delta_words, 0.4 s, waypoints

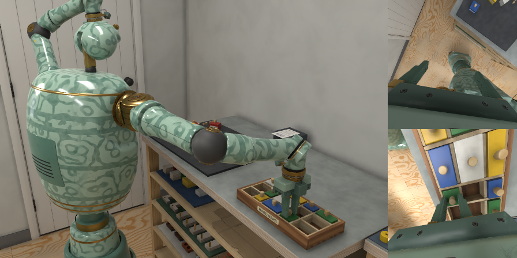R 292 618 934, 0 100 -1, 87 1 50, 26. L -404 195 1527, 6 100 7, 78 0 -63, 110. Base. Camera 680, 0 34 94, 100 1 0

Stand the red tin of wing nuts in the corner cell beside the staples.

R up 26 tipaway 0 L away 1 B500500500
